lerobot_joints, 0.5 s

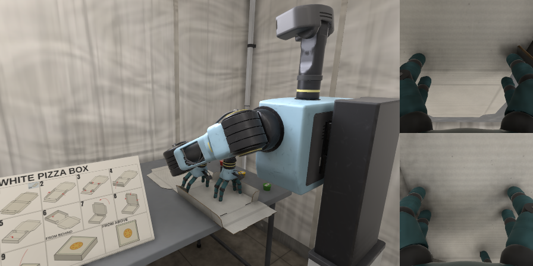R joints 57 27 -83 94 60 -84 -23, 431 -67 15, 0 0 -100, 0 100 0, 108, tips 19 -62 131, 19 62 131, -19 62 131, -19 -62 131. L joints 60 13 -80 70 46 -73 -30, 565 29 29, 32 0 -95, 1 100 0, 107, tips 19 61 131, 19 -62 131, -19 -61 131, -19 62 131. Torso joints 732. Base. Camera -306 644 548, 78 -58 -23, -59 -81 1
{"right_j1.pos": 56.8, "right_j2.pos": 26.7, "right_j3.pos": -82.8, "right_j4.pos": 93.8, "right_j5.pos": 59.6, "right_j6.pos": -83.8, "right_j7.pos": -23.0, "right_grip.pos": 97, "right_thumb_x.pos": 18.9, "right_thumb_y.pos": -62.2, "right_thumb_z.pos": 131.4, "right_index_x.pos": 18.6, "right_index_y.pos": 62.3, "right_index_z.pos": 130.8, "right_middle_x.pos": -18.6, "right_middle_y.pos": 61.9, "right_middle_z.pos": 131.0, "right_ring_x.pos": -18.6, "right_ring_y.pos": -62.3, "right_ring_z.pos": 131.0, "left_j1.pos": 60.5, "left_j2.pos": 12.5, "left_j3.pos": -80.4, "left_j4.pos": 70.4, "left_j5.pos": 45.9, "left_j6.pos": -73.0, "left_j7.pos": -30.1, "left_grip.pos": 96, "left_thumb_x.pos": 19.1, "left_thumb_y.pos": 61.2, "left_thumb_z.pos": 131.3, "left_index_x.pos": 18.6, "left_index_y.pos": -62.5, "left_index_z.pos": 131.3, "left_middle_x.pos": -18.6, "left_middle_y.pos": -61.5, "left_middle_z.pos": 131.1, "left_ring_x.pos": -18.6, "left_ring_y.pos": 61.8, "left_ring_z.pos": 130.9, "t1.pos": 732.5, "forward.pos": 0.0, "left.pos": 0.0, "turn_left.pos": 0.0}

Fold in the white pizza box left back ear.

{"right_j1.pos": 56.4, "right_j2.pos": 26.8, "right_j3.pos": -82.9, "right_j4.pos": 93.6, "right_j5.pos": 59.5, "right_j6.pos": -83.2, "right_j7.pos": -23.2, "right_grip.pos": 95, "right_thumb_x.pos": 17.9, "right_thumb_y.pos": -61.2, "right_thumb_z.pos": 131.4, "right_index_x.pos": 18.6, "right_index_y.pos": 61.5, "right_index_z.pos": 131.1, "right_middle_x.pos": -18.6, "right_middle_y.pos": 62.6, "right_middle_z.pos": 131.2, "right_ring_x.pos": -18.6, "right_ring_y.pos": -61.1, "right_ring_z.pos": 131.4, "left_j1.pos": 60.2, "left_j2.pos": 13.9, "left_j3.pos": -80.3, "left_j4.pos": 72.0, "left_j5.pos": 46.1, "left_j6.pos": -73.5, "left_j7.pos": -30.0, "left_grip.pos": 97, "left_thumb_x.pos": 18.1, "left_thumb_y.pos": 62.1, "left_thumb_z.pos": 130.5, "left_index_x.pos": 18.6, "left_index_y.pos": -62.5, "left_index_z.pos": 131.0, "left_middle_x.pos": -18.6, "left_middle_y.pos": -61.6, "left_middle_z.pos": 131.0, "left_ring_x.pos": -18.6, "left_ring_y.pos": 61.1, "left_ring_z.pos": 131.7, "t1.pos": 732.1, "forward.pos": 0.0, "left.pos": 0.0, "turn_left.pos": 0.0}
